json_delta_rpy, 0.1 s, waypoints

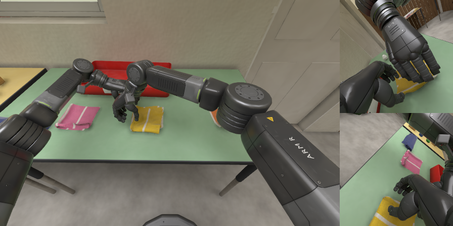R 513 169 70, -6 -13 -99, 7 99 -14, 41, tips 15 19 124, 21 75 125, 4 75 125, -13 76 121, -28 77 109. L 611 186 69, -4 -28 -96, -6 96 -28, 41, tips 15 -19 124, 21 -75 125, 4 -75 125, -13 -75 122, -28 -77 109. Base. Head 0 40. Camera 142 1 512, 68 0 -74, 0 -100 0

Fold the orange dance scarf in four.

{"right": {"position": {"x": -9.1, "y": -51.0, "z": 16.7}, "rotation": {"roll": 2.1, "pitch": -0.4, "yaw": -9.4}, "thumb": {"thumb_x": 0.2, "thumb_y": 0.4, "thumb_z": 0.0}, "index": {"index_x": -0.1, "index_y": -0.1, "index_z": -0.1}, "middle": {"middle_x": 0.1, "middle_y": -0.2, "middle_z": -0.1}, "ring": {"ring_x": 0.0, "ring_y": -0.2, "ring_z": -0.1}, "little": {"little_x": 0.1, "little_y": 0.0, "little_z": 0.0}}, "left": {"position": {"x": -2.0, "y": -5.6, "z": 11.7}, "rotation": {"roll": 2.8, "pitch": 0.7, "yaw": 10.9}, "grip": 0.43, "thumb": {"thumb_x": 0.1, "thumb_y": 0.2, "thumb_z": 0.0}, "index": {"index_x": 0.0, "index_y": 0.5, "index_z": -0.1}, "middle": {"middle_x": 0.0, "middle_y": 0.5, "middle_z": -0.1}, "ring": {"ring_x": 0.0, "ring_y": 0.4, "ring_z": 0.0}, "little": {"little_x": 0.1, "little_y": -0.2, "little_z": 0.0}}, "base": {"forward": 0.1, "left": -0.8, "turn_left": 0.0}, "head": {"pan": 0.7, "tilt": 0.0}}
